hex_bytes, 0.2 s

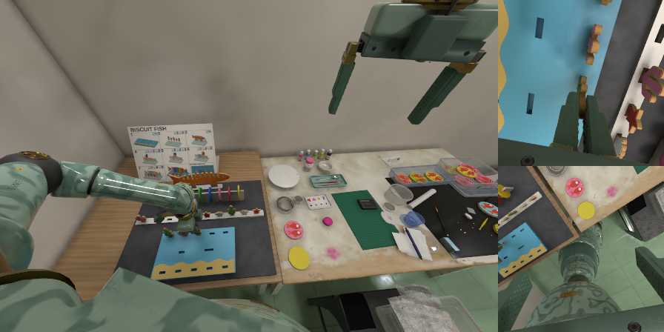R 199 126 249, 0 100 0, 96 0 -26, 110. L -211 630 280, 0 100 0, -8 0 100, 7. Base. Camera 720, 0 71 70, 100 0 0

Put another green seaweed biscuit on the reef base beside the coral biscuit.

800800800800800800000800800800800800800CFD800800800
